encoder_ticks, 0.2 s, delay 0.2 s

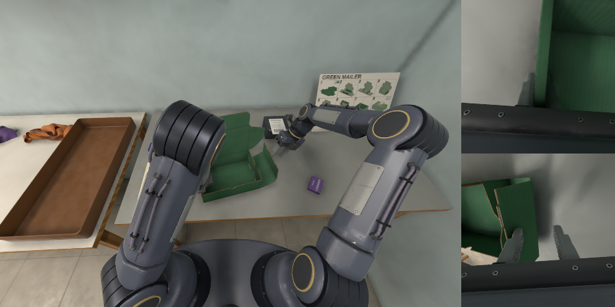R joints 15 44 11 80 -6 63 -19, 524 -208 101, -11 39 -91, 26 -88 -41, 45. L joints -51 56 -42 127 -1 -5 40, 419 132 21, 39 11 -92, 27 -96 0, 9. Torso joints 535. Base. Head 0 52. Camera 47 -2 721, 61 0 -79, 0 -100 0
2220,2552,2170,2960,1980,2765,1830,45,1464,2682,1572,3496,2035,1991,2508,9,535,0,0,2048,2049,2640

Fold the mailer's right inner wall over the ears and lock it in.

2289,2598,2262,2963,2111,2807,1778,65,1456,2705,1568,3500,2046,1962,2517,7,534,0,0,2048,2049,2640
